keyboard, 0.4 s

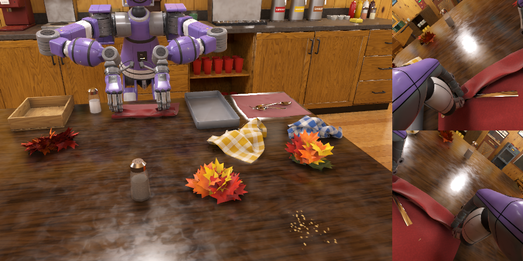R -319 473 1178, 1 100 -5, 18 -5 -98, 0, tips 15 44 122, 22 56 125, 4 54 124, -13 52 122. L -149 474 1200, 1 100 -5, -18 5 98, 0, tips 16 -44 122, 21 -58 125, 4 -57 125, -12 -54 122. Base. Camera 1258, 0 44 90, 100 0 0

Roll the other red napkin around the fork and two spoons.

R> f2 w1 L> f2 w1
